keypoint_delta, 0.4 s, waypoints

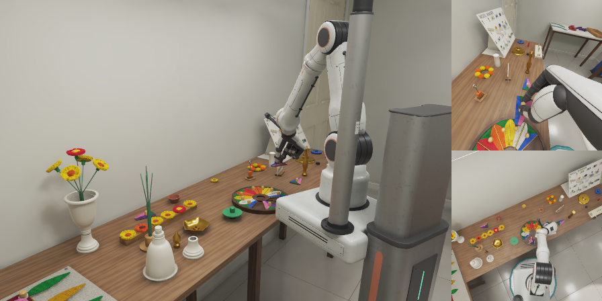R 270 507 1554, -30 91 27, 75 5 66, 2, tips 22 48 177, 23 78 179, 9 64 89, -14 61 80, -31 59 73. Base. Camera 681, 0 29 96, 100 -1 0

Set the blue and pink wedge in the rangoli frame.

R478535432539500540540498520t502513496i502487496m500500500r500500500l501500500 B500500500
